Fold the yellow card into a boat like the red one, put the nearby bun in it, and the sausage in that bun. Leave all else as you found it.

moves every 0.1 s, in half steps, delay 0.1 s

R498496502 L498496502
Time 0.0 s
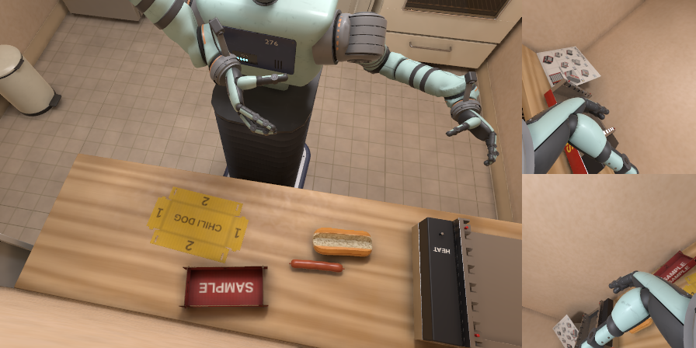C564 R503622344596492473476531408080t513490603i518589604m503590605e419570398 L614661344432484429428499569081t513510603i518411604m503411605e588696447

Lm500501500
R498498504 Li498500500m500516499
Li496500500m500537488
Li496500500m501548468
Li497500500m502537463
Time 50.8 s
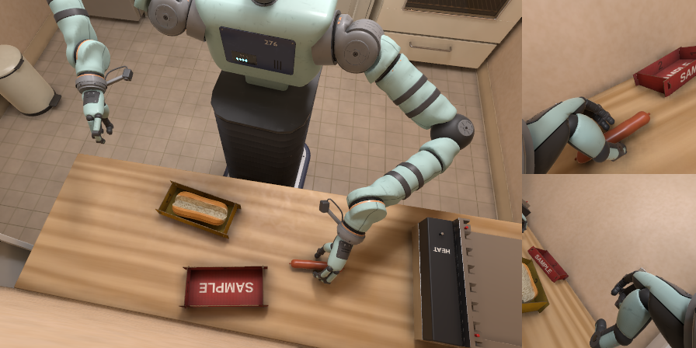C564 R404665352509582444513443419029t513511590i513568591m505537562e379599452 L531709286459591496509509599032t513483605i518438605m504438605e610666357

Lt500495500i500506500m500505500
Lt500496500m500505500
Lt500498500m500501500
Lt500498499i500503499m500501499
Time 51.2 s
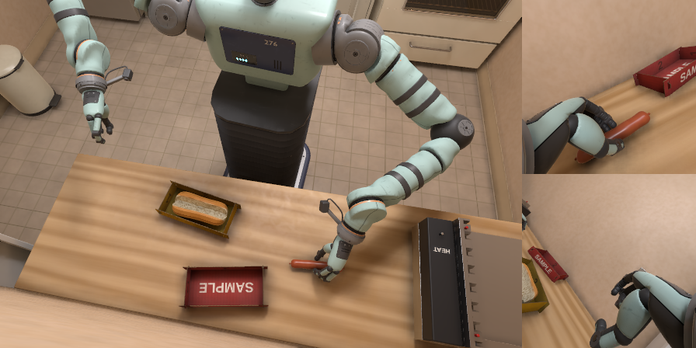C564 R404665352509582444513443419029t513511590i513568591m505537562e379599452 L531709286459591496509509599018t513476605i518446606m504445605e610666357

Lt500497499i500503499
Lm500501500
hold
hold
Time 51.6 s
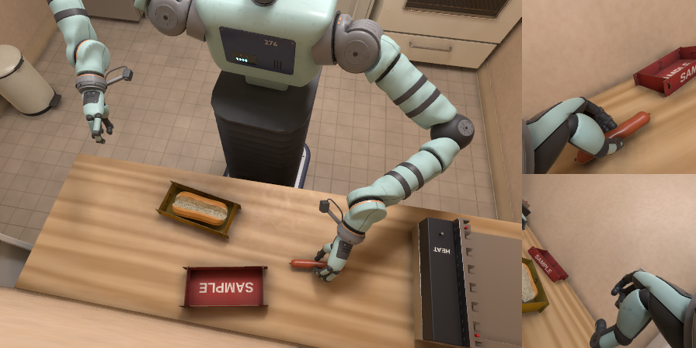C564 R404665352509582444513443419029t513511590i513568591m505537562e379599452 L531709286459591496509509599015t513475604i518448605m504446605e610666357

hold
hold
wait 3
L500486504496500502500
L500466504488502503500
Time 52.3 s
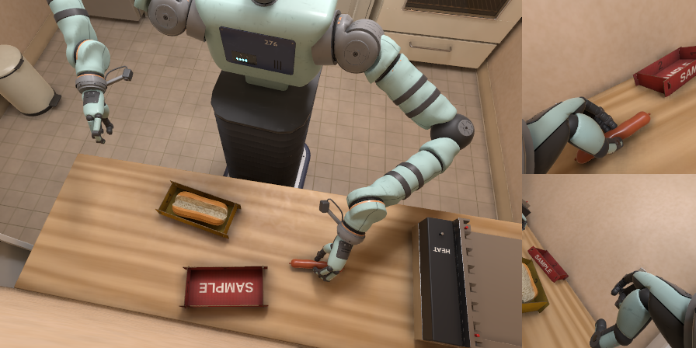C564 R404665352509582444513443419029t513511590i513568591m505537562e379599452 L531708286459591496509509599015t513474604i518449605m504446605e610666357

L489450509479504504500
L474440519473506503500
L450440530470508503500
L425446540467508504500
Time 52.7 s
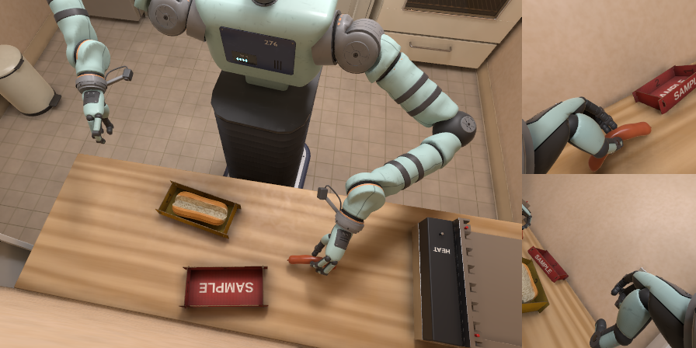C564 R404665352509582444513443419029t513511590i513568591m505537562e379599452 L526698289457588482513525596015t513474604i518449605m504446605e612666359

L406454548471510505500
L395464552475510503500
L391472554484508500500
L391474554494508499500t500501501i500498501m500501500e406544457
